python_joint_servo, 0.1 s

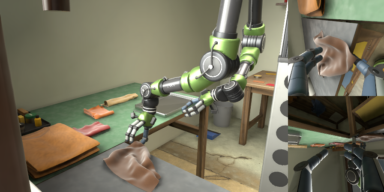R joints -84 -26 89 -66 -87 7, 301 -25 105, 75 43 -50, -50 87 0, 40, tips 0 -29 146, 12 28 147, -12 28 147. L joints -16 -2 72 -9 -72 100, 423 248 30, 11 74 -67, -9 -66 -74, 67, tips 0 43 145, 12 -42 147, -12 -42 147. Torso joints 774. Base. Camera -74 1053 534, 46 -83 -30, -87 -48 -1
right.servo_j([-1.466, -0.446, 1.558, -1.159, -1.523, 0.119])
right.gripper.move(0.040)
right.move_thumb(0.000, -0.029, 0.146)
right.move_index(0.012, 0.028, 0.147)
right.move_middle(-0.012, 0.028, 0.147)
left.servo_j([-0.271, -0.030, 1.263, -0.149, -1.251, 1.747])
left.gripper.move(0.067)
left.move_thumb(0.000, 0.043, 0.145)
left.move_index(0.012, -0.042, 0.147)
left.move_middle(-0.012, -0.042, 0.147)
torso.move(0.774)
base.move(0.000, 0.000, 0.000)

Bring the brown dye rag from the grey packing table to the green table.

left.servo_j([-0.268, -0.029, 1.263, -0.139, -1.254, 1.740])
left.gripper.move(0.061)
left.move_thumb(0.000, 0.038, 0.145)
left.move_index(0.012, -0.037, 0.147)
left.move_middle(-0.012, -0.037, 0.147)
